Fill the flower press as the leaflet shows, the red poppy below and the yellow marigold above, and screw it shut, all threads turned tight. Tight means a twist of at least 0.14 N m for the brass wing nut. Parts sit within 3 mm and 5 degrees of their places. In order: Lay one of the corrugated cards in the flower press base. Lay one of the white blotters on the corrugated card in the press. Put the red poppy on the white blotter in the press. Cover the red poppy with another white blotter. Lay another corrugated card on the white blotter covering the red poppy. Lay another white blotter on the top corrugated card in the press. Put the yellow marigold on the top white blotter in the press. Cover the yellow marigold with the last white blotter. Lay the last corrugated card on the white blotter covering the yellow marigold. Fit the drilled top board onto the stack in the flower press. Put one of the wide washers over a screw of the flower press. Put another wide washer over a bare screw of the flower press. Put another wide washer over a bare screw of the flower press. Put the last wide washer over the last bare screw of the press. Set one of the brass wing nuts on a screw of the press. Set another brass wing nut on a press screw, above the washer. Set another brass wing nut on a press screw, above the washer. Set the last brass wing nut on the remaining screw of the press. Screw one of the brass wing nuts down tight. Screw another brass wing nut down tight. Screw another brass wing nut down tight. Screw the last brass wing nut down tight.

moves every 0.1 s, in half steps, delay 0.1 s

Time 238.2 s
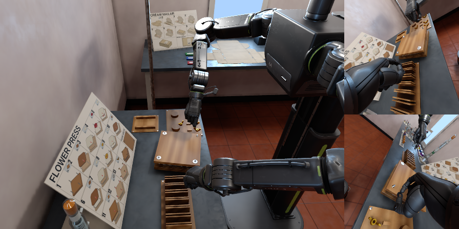C538 R522660438500600501472501404006t515525590i515551592m506537555r492535549l482534544e537584529 L516651353500600500561500421000t528434579i524407601m504467554r492468550l482469546e589570312

R510524454
hold
R504508489
hold
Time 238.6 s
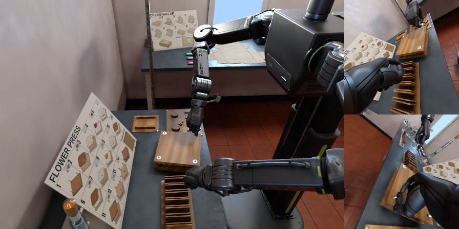C538 R523663430500600500471500404006t515525590i515551592m506537555r492535549l482534544e536591522 L516651353500600500561500421000t528434579i524407601m504467554r492468550l482469546e589570312

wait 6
R501500504
hold
hold
R501498504
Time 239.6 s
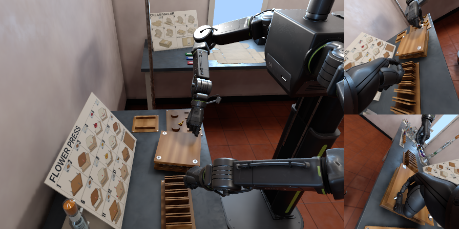C538 R523664430500600500471500404006t515525590i515551592m506537555r492535549l482534544e536592522 L516651353500600500561500421000t528434579i524407601m504467554r492468550l482469546e589570312

hold
R503498503
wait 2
R501502501
R501504501
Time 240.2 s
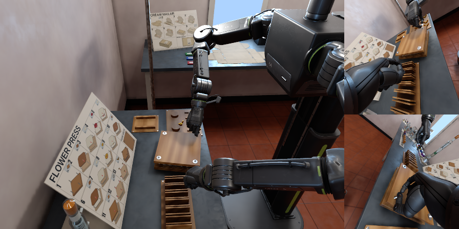C538 R523664430500600500471500404006t515525590i515551592m506537555r492535549l482534544e536591522 L516651353500600500561500421000t528434579i524407601m504467554r492468550l482469546e589570312

R500508500
R500512500
R500516500
R500518500
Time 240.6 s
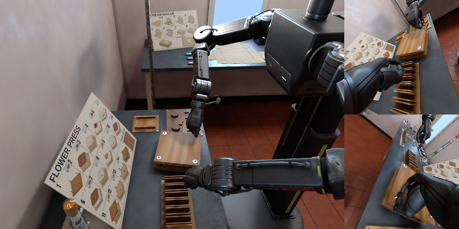C538 R522665430500600500471500404006t515525590i515551592m506537555r492535549l482534544e536592521 L516651353500600500561500421000t528434579i524407601m504467554r492468550l482469546e589570312

R503514500
hold
hold
R501500501
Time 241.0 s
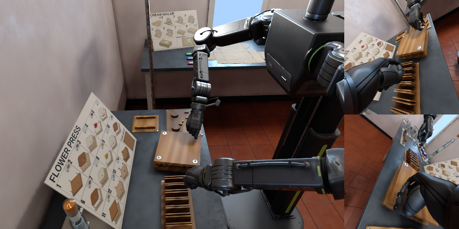C538 R523667430500600500471500404006t515525590i515551592m506537555r492535549l482534544e536594521 L516651353500600500561500421000t528434579i524407601m504467554r492468550l482469546e589570312

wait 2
R501502501
R501506501t499502499r500501499l500501500
Rt500501500i500499500r500500499l500501500
R501504501t500499500i500501500r500499500l500499500
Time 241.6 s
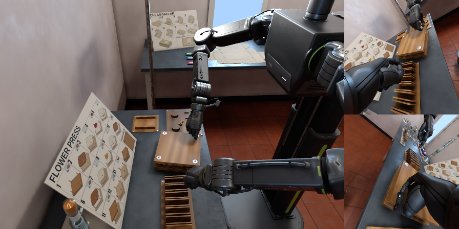C538 R522668430500600500471500404006t515525590i515551592m506537555r492535548l482534544e536594521 L516651353500600500561500421000t528434579i524407601m504467554r492468550l482469546e589570312

Rt500498500i500502500r500499501l500499500
Rt500497500i500503500
Rt499494500i499507500m500500503r500500502l500500501
Rt499494501i499508500m500500505r500499502l500500503
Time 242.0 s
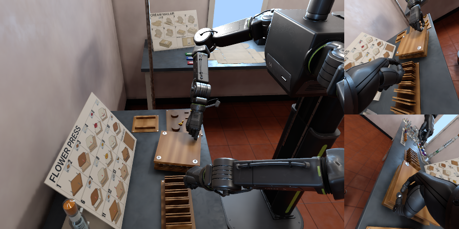C538 R522668430500600500471500404010t515522590i515553592m506537555r492534549l482533544e536594520 L516651353500600500561500421000t528434579i524407601m504467554r492468550l482469546e589570312

Rt499497500i499506499m500500505r500498503l501499503
Rm499500504
Rm499500503r500500502l501499502
hold
Rm500500501r500500501
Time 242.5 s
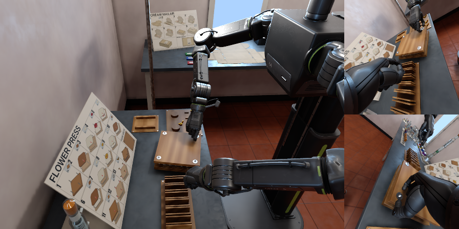C538 R522668430500600500471500404017t514518591i514560591m505537562r492533553l483532548e536594520 L516651353500600500561500421000t528434579i524407601m504467554r492468550l482469546e589570312

R503496503r500500501l500500501
R503484503e494484502
R503468503r500501501
R501458501
R501458501r499501501l500501501
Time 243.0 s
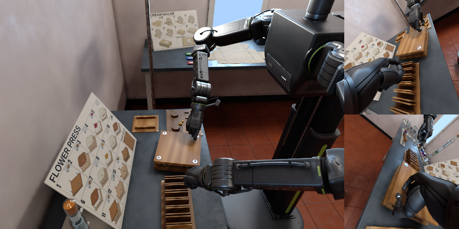C538 R522667430500600500471500404017t514518591i514560591m505537562r492533554l482532549e536593521 L516651353500600500561500421000t528434579i524407601m504467554r492468550l482469546e589570312

R501468501
hold
hold
hold
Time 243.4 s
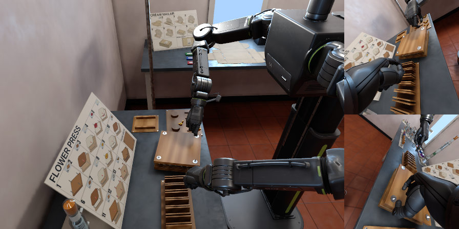C538 R522661430500600500471500404017t514518591i514560591m505537562r491534555l482533550e535590522 L516651353500600500561500421000t528434579i524407601m504467554r492468550l482469546e589570312

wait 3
Rt500500501i499501502m500500501
Rt500496507i500507509m500501510
Rt500485513i501518513m499512529
Rt499476512i503524510m499531539
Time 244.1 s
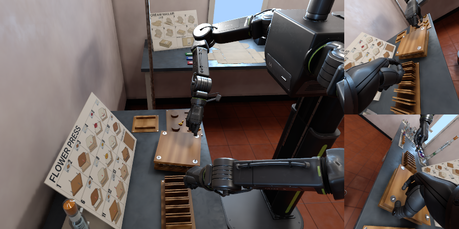C538 R522661430500600500471500404022t514516595i514565598m505536568r491534555l482533550e535589522 L516651353500600500561500421000t528434579i524407601m504467554r492468550l482469546e589570312

Rt499476506i505520504m500548532
Ri505510500m501538515
Ri504504499m501523501
Rm501511499
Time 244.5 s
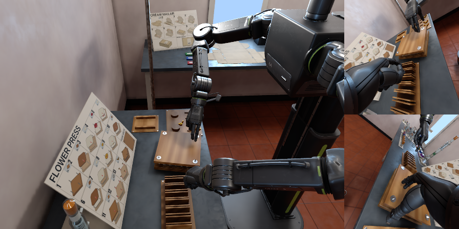C538 R522661430500600500471500404081t513491604i519589604m505582606r491534555l482533550e535589522 L516651353500600500561500421000t528434579i524407601m504467554r492468550l482469546e589570312

hold
R501496501t500508501i500496500m500494500
R501492501t500514501i500492500m500488500
R503486503t500515501i500490500m500488500
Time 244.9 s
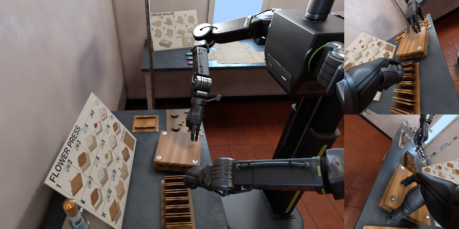C538 R522661430500600500471500404078t513494604i520584606m505585605r491534555l482533550e535589522 L516651353500600500561500421000t528434579i524407601m504467554r492468550l482469546e589570312

R505480509t499512500m500488500
R505478517t499512500i500492499m500488500
R505482530t500513500i500490500m500488500
R507490542t500513500i500489500m500488500
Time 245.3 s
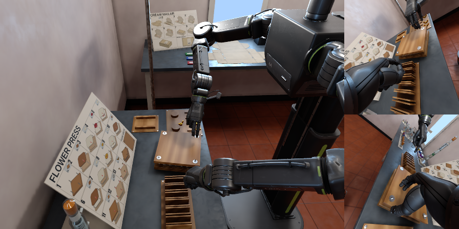C538 R523658431500600500471500404048t512510605i520572605m505569605r491534555l482533550e535588523 L516651353500600500561500421000t528434579i524407601m504467554r492468550l482469546e589570312

R508496549500502500500i500488500m500495500
R510500550t500503500i500495500m500495500
R510502550500504500500t500502500i500494500m500496500
R510508550500506500500t500503499i500498499m500497499
